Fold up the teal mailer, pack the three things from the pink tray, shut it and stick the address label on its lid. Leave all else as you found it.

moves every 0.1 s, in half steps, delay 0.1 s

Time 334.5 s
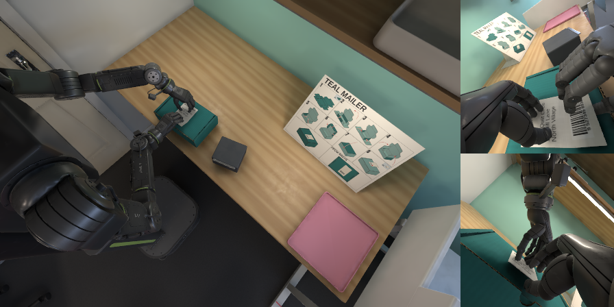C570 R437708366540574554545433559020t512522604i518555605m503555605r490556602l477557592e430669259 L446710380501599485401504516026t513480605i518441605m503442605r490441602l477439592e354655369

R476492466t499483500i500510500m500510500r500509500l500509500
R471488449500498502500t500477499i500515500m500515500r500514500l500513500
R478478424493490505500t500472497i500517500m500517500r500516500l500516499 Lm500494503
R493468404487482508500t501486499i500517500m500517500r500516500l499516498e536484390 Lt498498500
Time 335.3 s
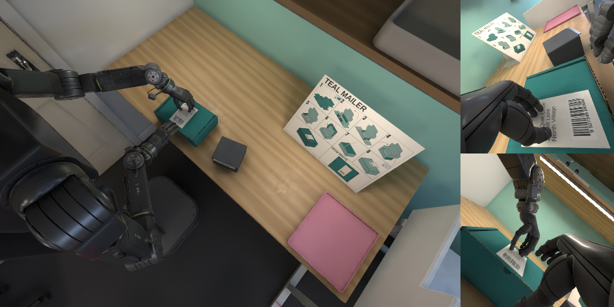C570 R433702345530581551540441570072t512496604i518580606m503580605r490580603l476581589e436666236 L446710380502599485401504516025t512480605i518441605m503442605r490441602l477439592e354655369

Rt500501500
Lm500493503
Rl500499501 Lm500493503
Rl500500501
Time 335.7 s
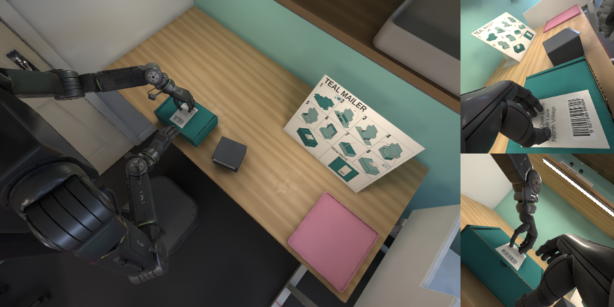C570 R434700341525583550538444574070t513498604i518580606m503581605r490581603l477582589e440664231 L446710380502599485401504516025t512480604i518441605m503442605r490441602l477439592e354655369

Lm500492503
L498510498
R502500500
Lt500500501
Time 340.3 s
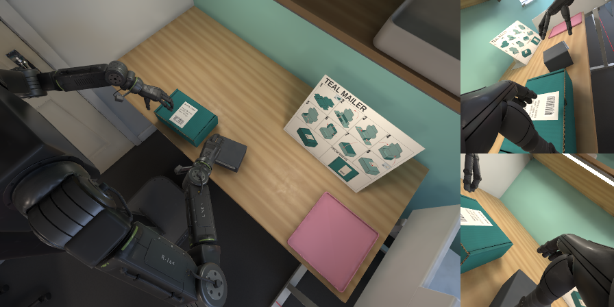C570 R480693326513591540528458586081t513490603i518588605m503589605r490590602l476587586e479638219 L421696374510599487401510503081t513510603i518411604m503411606r490410602l477413586e323651367

R511496495 L450486539511460477500
L454488538513458478500
L459490535515458478500
L461492531515458480500
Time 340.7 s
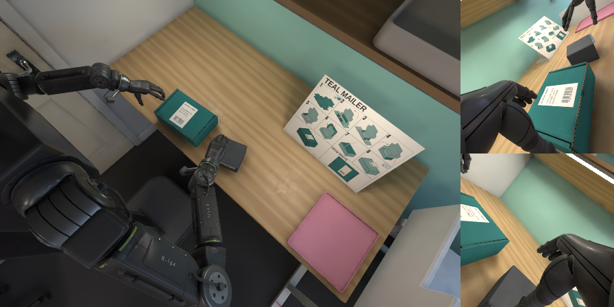C570 R483692326512591539527459587081t513490603i518588605m503589605r490590602l476587586e482634219 L413694381525597497405524482081t513511603i518411604m503411606r490410602l477413586e310648361

L464492529517458480500
L466494528517458482500
L471496522514464486500
L477498517512472489500
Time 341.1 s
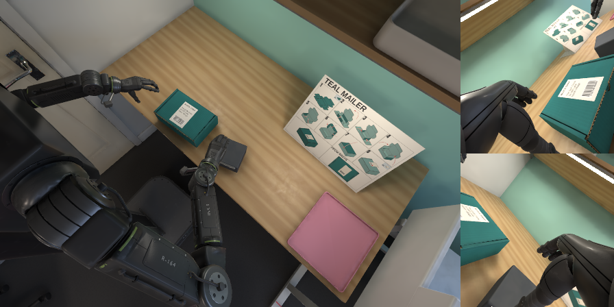C570 R483692325512591539527459587081t513490603i518588605m503589605r490590602l476587586e482634219 L408692387534593512414536463081t513511603i518411604m503411606r490410602l477413586e305651347

L484500510
hold
L496500501502496500500
hold
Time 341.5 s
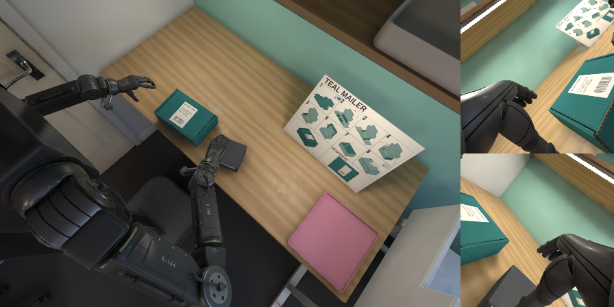C570 R483692325512591539527459587081t513490603i518588605m503589605r490590602l476587586e482634219 L406692389536591519419540457081t513511603i518411604m503411606r490410602l477413586e305654338

hold
hold
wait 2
R496498497 L498500502
hold
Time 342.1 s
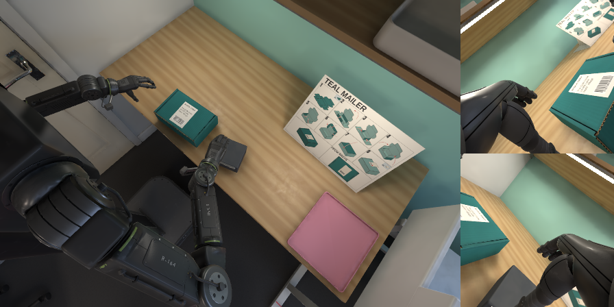C570 R483692325512591539527459587081t513490603i518588605m503589605r490590602l476587586e482634219 L406692389535592519420540456081t513511603i518411604m503411606r490410602l477413586e305655337

hold
hold
hold
hold
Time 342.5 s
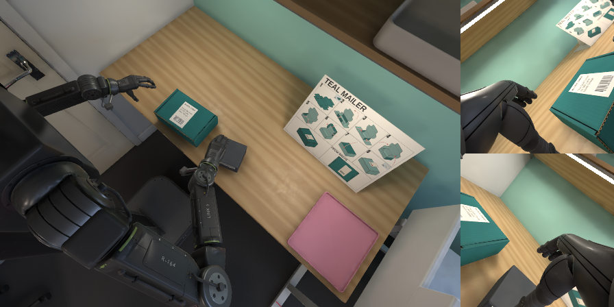C570 R483692325512591539527459587081t513490603i518588605m503589605r490590602l476587586e482634219 L406692389535592519420540456081t513511603i518411604m503411606r490410602l477413586e305655337

hold
hold
hold
hold
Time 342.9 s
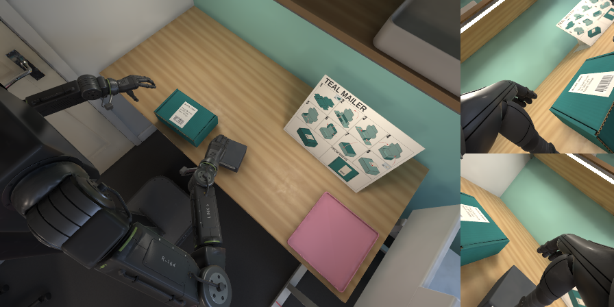C570 R483692325512591539527459587081t513490603i518588605m503589605r490590602l476587586e482634219 L406692389535592519420540456081t513511603i518411604m503411606r490410602l477413586e305655337

hold
hold
hold
hold
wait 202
done
